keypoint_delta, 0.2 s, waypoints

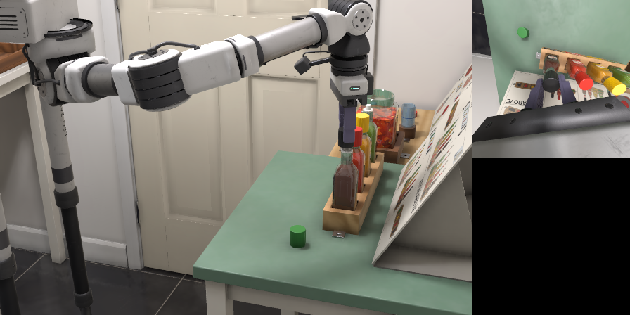R 197 513 1248, 1 100 0, -7 0 100, 29. Base. Camera 712, -1 41 91, 100 3 0

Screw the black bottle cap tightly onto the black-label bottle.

R500502499498501530501501472
